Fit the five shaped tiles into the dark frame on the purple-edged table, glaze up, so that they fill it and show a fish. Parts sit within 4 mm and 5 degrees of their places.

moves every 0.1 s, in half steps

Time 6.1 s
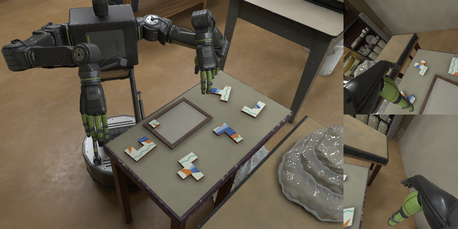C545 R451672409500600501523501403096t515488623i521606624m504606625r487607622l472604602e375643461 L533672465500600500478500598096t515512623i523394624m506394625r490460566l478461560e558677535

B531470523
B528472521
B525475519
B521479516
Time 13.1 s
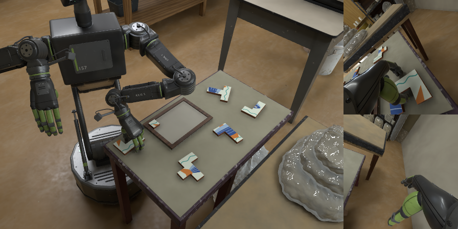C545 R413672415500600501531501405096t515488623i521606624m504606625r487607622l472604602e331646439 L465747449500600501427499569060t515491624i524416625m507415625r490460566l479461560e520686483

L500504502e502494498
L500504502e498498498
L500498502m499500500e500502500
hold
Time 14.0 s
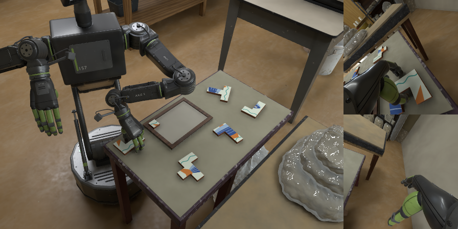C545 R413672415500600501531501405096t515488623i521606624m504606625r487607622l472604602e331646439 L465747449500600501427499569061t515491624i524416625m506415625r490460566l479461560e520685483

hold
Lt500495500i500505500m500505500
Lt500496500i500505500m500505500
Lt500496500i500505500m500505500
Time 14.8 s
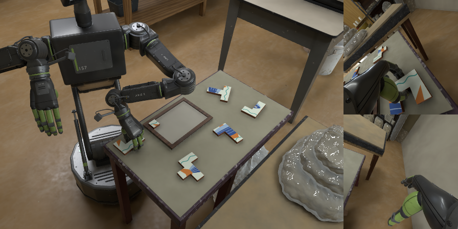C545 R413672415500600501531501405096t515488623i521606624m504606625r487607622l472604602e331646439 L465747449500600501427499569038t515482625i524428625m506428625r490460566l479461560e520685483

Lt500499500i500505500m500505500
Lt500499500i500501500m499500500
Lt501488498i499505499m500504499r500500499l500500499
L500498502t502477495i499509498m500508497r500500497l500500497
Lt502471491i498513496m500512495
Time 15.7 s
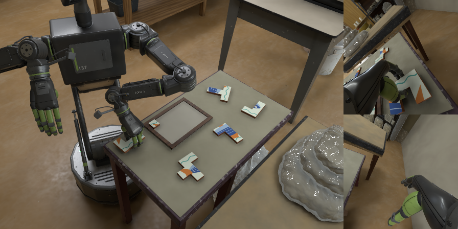C545 R413672415500600501531501405096t515488623i521606624m504606625r487607622l472604602e331645439 L465742450500600501428499569033t515479624i523431625m506431625r490460561l479460555e520680482

L529454510e526440514
L548466515498502500500r500499497l500500498e540454534
L568478520e555470556
L581488526498502498500e566482574
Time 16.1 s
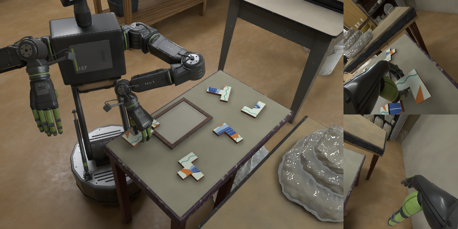C545 R413672415500600501531501405096t515488623i521606624m504606625r487607622l472604602e331646439 L477736453500600500428500570033t515479624i523431625m506431625r491459557l479460553e528671489

L589490527498502498500r499499499l500499499e566484586
L591498529498502498500e563490598
L591498527496502497500e558498605
L589500527499502496500r500499499l500499499e549504610
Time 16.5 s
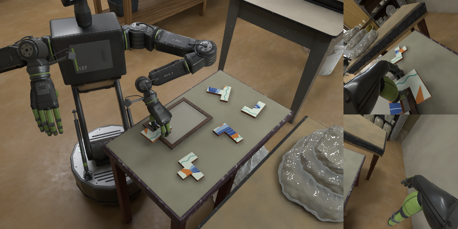C545 R413672416500600501531501405096t515488623i521606624m504606625r487607622l472604602e331646439 L497736458502600498429503571033t515479624i523431625m506431625r490458557l478459552e542669510

L589502527499502496500e539502609
L579506525498502498500e524502602
L564506521498502498500e516502583
L546514517498502498500e508506558
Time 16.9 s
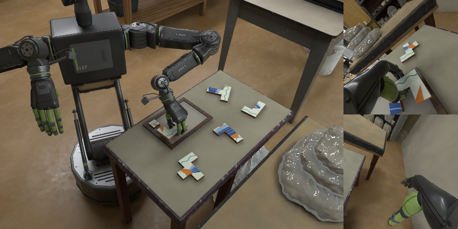C545 R413672416500600501531501405096t515488623i521606624m504606625r487607622l472604602e331646439 L513738463503600497431505572033t515479624i523431625m506431625r490458556l478458551e548669531

L531516510e503504535
L516508504
L504500503
hold
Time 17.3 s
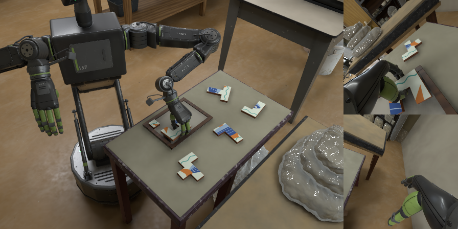C545 R413672415500600501531501405096t515488623i521606624m504606625r487607622l472604602e331646439 L516741464503600496431505572033t515479624i523431625m506431625r490458556l478458551e548670536

hold
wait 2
L498496500
L496496499
hold
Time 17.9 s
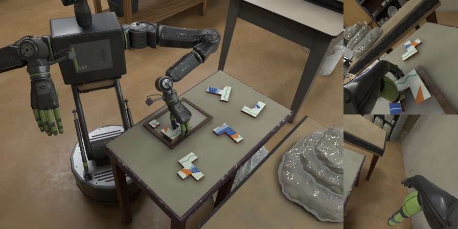C545 R413672416500600501531501405096t515488623i521606624m504606625r487607622l472604602e331646439 L516740464503600496431505572033t515479624i523431625m506431625r490458556l478458551e548670536

hold
hold
L498498502
L498502502
L498504502498500498500
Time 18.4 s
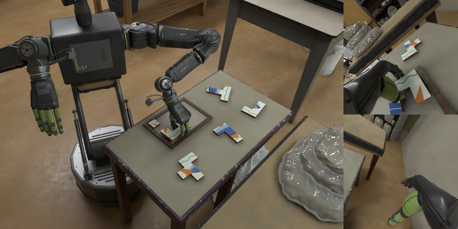C545 R413672416500600501531501405096t515488623i521606624m504606625r487607622l472604602e331646439 L515741464504600496431505572033t515479624i523431625m506431625r490458556l478458551e548670535

L498504502
L498502502
L498504502
L498504502
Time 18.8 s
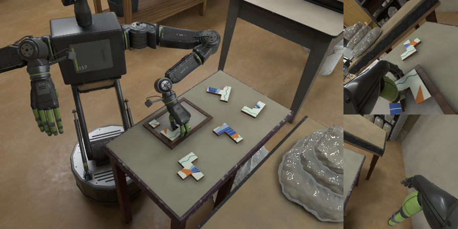C545 R413672416500600501531501405096t515488623i521606624m504606625r487607622l472604602e331646439 L515743464504600495431506572033t515479624i523431625m506431625r490458556l478458551e548671535

L498504502
L500502502
L500502502
L498500502
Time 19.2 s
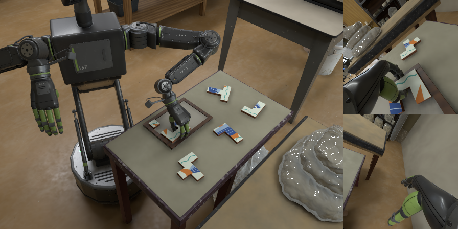C545 R413672416500600501531501405096t515488623i521606624m504606625r487607622l472604602e331646439 L515744464504600495431506572033t515479624i523431625m506431625r490458556l478458551e548671534

hold
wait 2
L498498502t500485497i499508498m500507498
Lt499500500i500501500m500501500
Lt500502500i500498500m500498500
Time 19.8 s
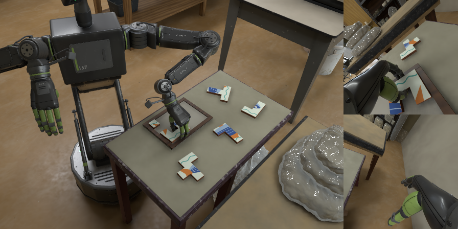C545 R413672416500600501531501405096t515488623i521606624m504606625r487607622l472604602e331646439 L515744464504600495431506572035t514481625i523431626m506430625r490458556l478458551e548671534

Lt500503500i500496500m500496500
Lt501508500i500489500m500490500r500501502l500501501
Lt501509500i500489500m500489500r500503503l500500503
Lt500505500m500493500r500501506l500501503
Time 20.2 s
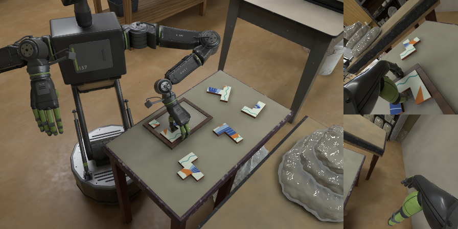C545 R413672416500600501531501405096t515488623i521606624m504606625r487607622l472604602e331646439 L515744464504600495431506572054t515489625i524419626m506420625r490460559l478459553e548671534

Lt500501500i500498500r500500504l501502505
Lt500499500r500500503l501502504
L500498502r500500502l500500503
L500486502r500500502l500500502
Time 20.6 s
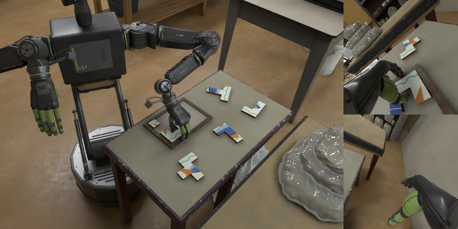C545 R413672415500600501531501405096t515488623i521606624m504606625r487607622l472604602e331646439 L515744464504600495431506572055t515488625i523419626m506419625r490460563l478460558e548671534

L500466502r500500502l500500502
L499454496500506500500r500500502
L502458488502514500500r500500502
L504468474502526500500
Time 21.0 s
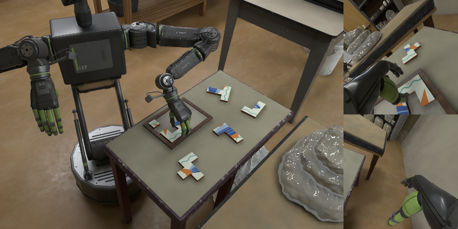C545 R413672416500600501531501405096t515488623i521606624m504606625r487607622l472604602e331646439 L515736462504600496436506577055t515488625i523419626m506419625r490460566l478461559e548669537

L506478460502538498500
L507486451502548498500
L510492445504556499500
L510496441504560501500e497486490
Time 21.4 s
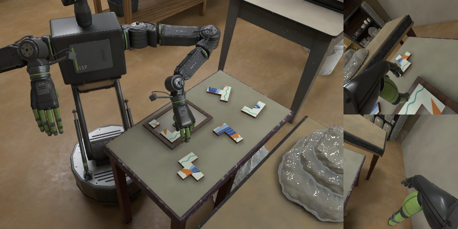C545 R413672416500600501531501405096t515488623i521606624m504606625r487607622l472604602e331646439 L517734450503600497469503595055t515488625i524419626m506419625r490460566l478461559e549667539

L509498439504562501500e497482475
R498498502 L508498441502562500500e495484465
L508500443502560500500
L508498445502556500500
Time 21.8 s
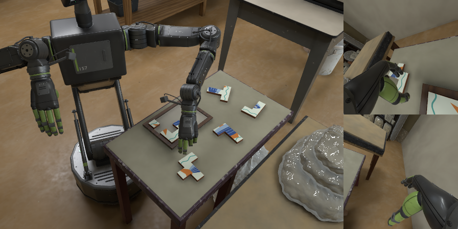C545 R413672416500600501531501405096t515488623i521606624m504606625r487607622l472604602e331646439 L519734437501600499514501599055t515488625i524419626m506419625r490460566l478461559e548664532

L508498445502554500500
L510500445502554500500
L508502443502558500500e485540433
L506504442502560502500e476548428
